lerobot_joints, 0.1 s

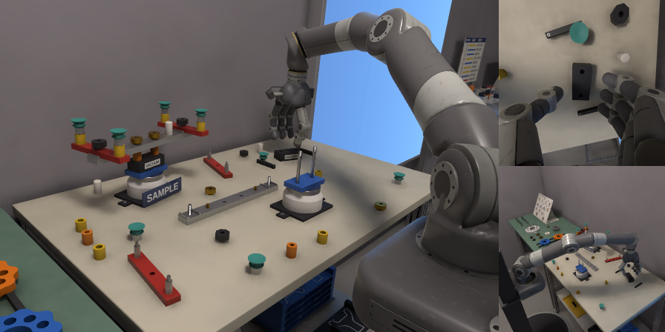R joints 42 57 29 49 -51 91 -29, 701 -368 75, 3 -1 -100, 95 -32 3, 63, tips 0 -44 175, 30 42 178, 0 42 178, -30 42 178. Torso joints 679. Base. Camera -74 634 428, 64 -68 -34, -71 -70 6
{"j1.pos": 41.8, "j2.pos": 57.3, "j3.pos": 28.9, "j4.pos": 48.8, "j5.pos": -51.4, "j6.pos": 91.5, "j7.pos": -28.5, "grip.pos": 41, "thumb_x.pos": 0.0, "thumb_y.pos": -44.1, "thumb_z.pos": 175.5, "index_x.pos": 30.3, "index_y.pos": 42.0, "index_z.pos": 178.3, "middle_x.pos": 0.0, "middle_y.pos": 42.0, "middle_z.pos": 178.2, "ring_x.pos": -30.3, "ring_y.pos": 41.8, "ring_z.pos": 178.0, "t1.pos": 679.2, "forward.pos": 0.0, "left.pos": 0.0, "turn_left.pos": 0.0}

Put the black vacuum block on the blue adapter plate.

{"j1.pos": 42.5, "j2.pos": 58.3, "j3.pos": 29.6, "j4.pos": 50.5, "j5.pos": -51.5, "j6.pos": 88.8, "j7.pos": -26.8, "grip.pos": 36, "thumb_x.pos": 0.0, "thumb_y.pos": -40.1, "thumb_z.pos": 175.5, "index_x.pos": 30.3, "index_y.pos": 38.6, "index_z.pos": 178.3, "middle_x.pos": 0.0, "middle_y.pos": 38.6, "middle_z.pos": 178.2, "ring_x.pos": -30.3, "ring_y.pos": 38.8, "ring_z.pos": 178.0, "t1.pos": 679.1, "forward.pos": 0.0, "left.pos": 0.0, "turn_left.pos": 0.0}
